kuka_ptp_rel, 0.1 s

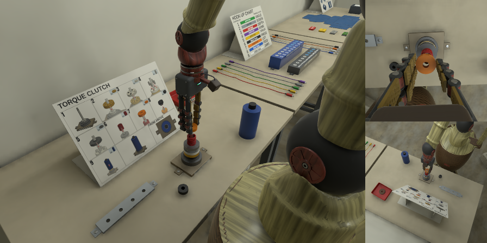R joints 20 -4 37 113 1 33 -20, 415 -135 177, 0 0 -100, 0 -100 0, 38. Torso joints 258. Base. Camera 31 339 638, 53 -60 -60, -76 -65 -2

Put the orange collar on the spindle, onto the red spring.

PTP_REL {A1 0.01, A2 0.12, A3 0.13, A4 -0.01, A5 0.00, A6 -0.24, A7 -0.01}
GRIP(29.8)
